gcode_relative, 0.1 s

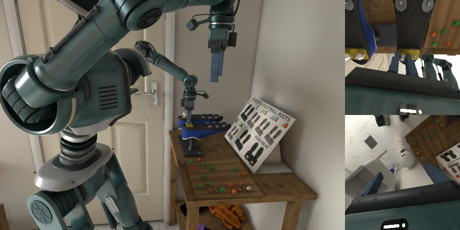R 413 52 487, 0 0 -100, 0 100 0, 110. L 246 509 171, 1 0 -100, 19 -98 0, 17. Base. Camera 475 -613 583, -26 91 -32, 96 28 2

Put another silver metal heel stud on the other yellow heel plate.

T2 G91 G1 X-0.2 Y0.3 Z0.0 A0.1 B0.0 C0.1 S32.0
